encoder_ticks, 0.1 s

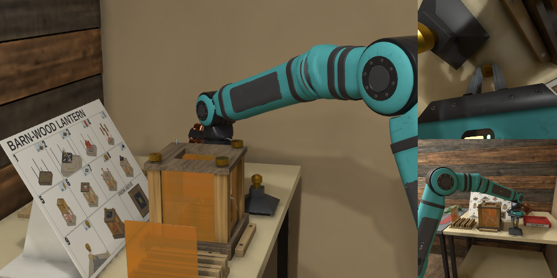R joints 33 19 90 0 71 -12, 715 -418 22, 0 0 -100, 34 94 0, 23. Camera 160 847 518, 40 -88 -24, -91 -41 -2
2418,2268,3069,2048,2853,1907,23

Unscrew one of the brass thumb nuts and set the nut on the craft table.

2418,2270,3074,2047,2845,1909,13
